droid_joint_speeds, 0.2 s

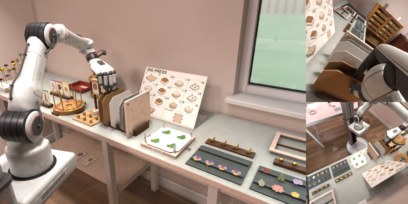R joints -7 32 79 -75 119 88, 620 -72 191, -7 -10 -99, -44 -89 12, 4, tips 21 48 176, 22 84 179, 9 63 96, -14 58 86, -31 56 78. Torso joints 477. Base. Camera -538 -658 664, 88 25 -39, 27 -96 -2

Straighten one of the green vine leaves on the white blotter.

[0.00, 0.00, 0.00, 0.00, 0.00, 0.00, 0.97, 0.000, 0.000, 0.000, 0.000, 0.000, 0.000, 0.000, 0.014, -0.002, 0.001, -0.009, 0.017, 0.000, 0.002, 0.018, 0.000, 0.000, 0.000, 0.00]
